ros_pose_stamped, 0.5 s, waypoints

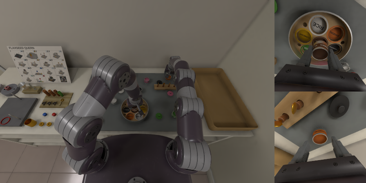R 693 -288 70, 29 -11 -95, 37 93 1, 68. L 374 19 86, 17 4 -99, -25 97 0, 47. Base. Head 0 55. Camera 15 -1 786, 57 0 -82, 0 -100 0
right_pose: {position: {x: 0.6933, y: -0.2877, z: 0.0703}, orientation: {x: 0.187, y: 0.970, z: -0.027, w: 0.154}}
right_gripper: {position: 0.0680}
left_pose: {position: {x: 0.3739, y: 0.0194, z: 0.0855}, orientation: {x: -0.125, y: 0.988, z: 0.011, w: 0.085}}
left_gripper: {position: 0.0467}
base: {forward: 0.0000, left: 0.0000, turn_left: 0.000}
head: {pan: 0.000, tilt: 0.959}

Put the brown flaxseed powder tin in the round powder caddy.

right_pose: {position: {x: 0.6908, y: -0.2871, z: 0.0441}, orientation: {x: 0.186, y: 0.970, z: -0.027, w: 0.154}}
left_pose: {position: {x: 0.3766, y: 0.0186, z: 0.0565}, orientation: {x: -0.125, y: 0.988, z: 0.010, w: 0.087}}
left_gripper: {position: 0.0367}
